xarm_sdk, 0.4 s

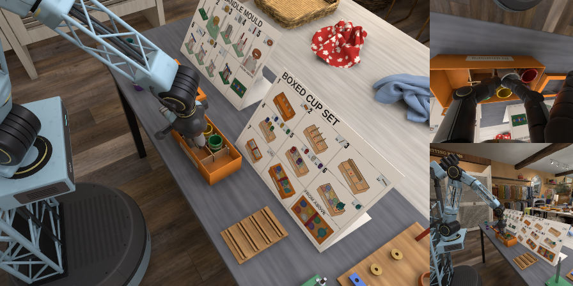R 556 -103 82, 14 24 -96, -28 94 19, 0, tips 0 -12 174, 30 126 155, 0 10 177, -30 126 155. Base. Camera 415 -714 863, 20 57 -80, 94 -33 0
arm.set_servo_cartesian([556.3, -103.3, 82.1, 168.6, 11.2, -165.5])
arm.set_gripper_position(0)
arm.move_thumb(0.0, -11.6, 174.4)
arm.move_index(30.3, 126.4, 155.4)
arm.move_middle(0.0, 9.8, 177.3)
arm.move_ring(-30.3, 126.3, 155.5)
base.move(0.0, 0.0, 0.0)

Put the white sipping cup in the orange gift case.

arm.set_servo_cartesian([556.4, -103.2, 68.3, 168.7, 11.3, -165.5])
arm.move_thumb(0.0, -2.7, 170.0)
arm.move_index(30.3, 126.5, 155.5)
arm.move_middle(0.0, -3.9, 171.3)
arm.move_ring(-30.3, 125.5, 156.1)
